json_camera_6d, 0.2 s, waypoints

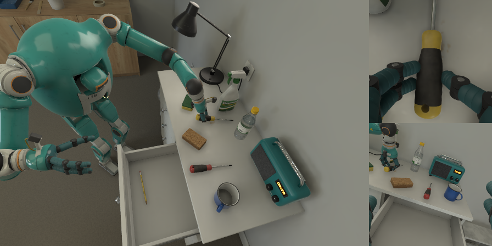R -298 88 554, 94 -9 34, 34 49 -80, 126, tips 0 -75 146, 12 74 147, -12 74 147. L 107 -33 959, 28 52 80, 4 83 -56, 24, tips 0 20 145, 12 -20 146, -12 -23 146. Camera 1625, 9 -59 -81
{"right": {"position": [-0.298, 0.088, 0.554], "rotation": [0.097, -0.867, -0.488, 0.339, 0.490, -0.803], "gripper": 0.126, "thumb": [0.000, -0.075, 0.146], "index": [0.012, 0.074, 0.147], "middle": [-0.012, 0.074, 0.147]}, "left": {"position": [0.107, -0.033, 0.959], "rotation": [0.959, -0.189, -0.211, 0.041, 0.830, -0.556], "gripper": 0.024, "thumb": [0.000, 0.020, 0.145], "index": [0.012, -0.020, 0.146], "middle": [-0.012, -0.023, 0.146]}}

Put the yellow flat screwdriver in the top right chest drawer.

{"right": {"position": [-0.299, 0.088, 0.554], "rotation": [0.096, -0.868, -0.488, 0.339, 0.489, -0.803], "gripper": 0.126, "thumb": [0.000, -0.075, 0.146], "index": [0.012, 0.074, 0.147], "middle": [-0.012, 0.074, 0.147]}, "left": {"position": [0.106, -0.054, 0.929], "rotation": [0.959, -0.190, -0.212, 0.042, 0.831, -0.555], "gripper": 0.011, "thumb": [0.000, -0.002, 0.135], "index": [0.012, -0.002, 0.139], "middle": [-0.012, -0.006, 0.140]}}
